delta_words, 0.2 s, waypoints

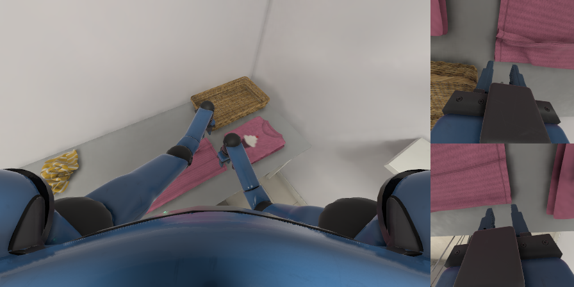R 53 773 318, -10 99 -5, 86 11 49, 36. L -61 773 518, -9 99 -5, -86 -10 -50, 36. Base. Head 0 60. Camera 1663, 0 87 50, 100 0 0

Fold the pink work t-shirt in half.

R down 22 L down 23
